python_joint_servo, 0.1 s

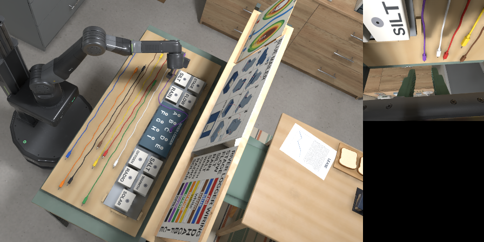R joints -29 47 40 37 76 113, 641 415 117, -3 65 -76, -100 -5 0, 30. Torso joints 305. Base. Camera 859 -644 1667, -4 43 -90, 90 41 16
arm.servo_j([-0.511, 0.814, 0.702, 0.646, 1.320, 1.970])
arm.gripper.move(0.030)
torso.move(0.305)
base.move(0.000, 0.000, 0.000)

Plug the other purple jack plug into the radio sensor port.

arm.servo_j([-0.541, 0.827, 0.775, 0.710, 1.171, 1.961])
